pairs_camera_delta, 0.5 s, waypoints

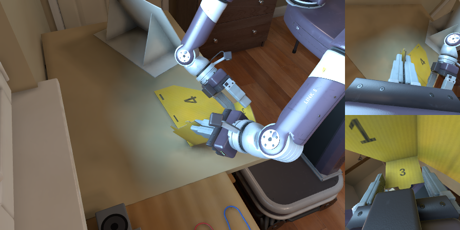R 203 -29 915, 71 70 4, -22 17 96, 87. L 66 30 729, -61 -10 79, 49 -83 27, 6. Base. Camera 729, 0 -68 -73

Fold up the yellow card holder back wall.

R: position x=-1 y=+1 z=-3 rotation rx=-0.5 ry=+0.5 rz=+0.5 grip=+7 | L: position x=+2 y=-1 z=+2 rotation rx=+0.6 ry=+0.8 rz=-0.7 grip=-6 | base forward=+0 left=+0 turn_left=+0.0
